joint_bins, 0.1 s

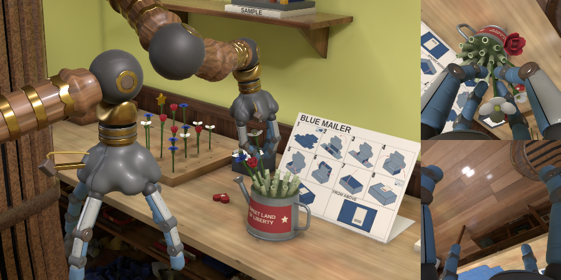R joints 66 61 -97 130 63 -103 -27, 497 -234 327, 0 0 -100, 0 100 0, 195, tips 0 -110 179, 109 0 179, 0 109 179, -109 0 179. L joints -36 72 118 132 -47 -76 -27, 434 466 250, 15 15 -98, -21 -96 -18, 22, tips 0 21 178, 20 0 179, 0 -21 179, -21 0 179. Torso joints 581. Camera 1037 -911 816, -46 82 -34, 87 49 2

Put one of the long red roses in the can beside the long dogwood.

128 128 128 128 128 128 128 255 128 128 128 128 128 128 128 128 128 128 128 128 130 129 126 126 126 129 128 29 128 128 128 128 128 128 128 128 128 128 128 128 128
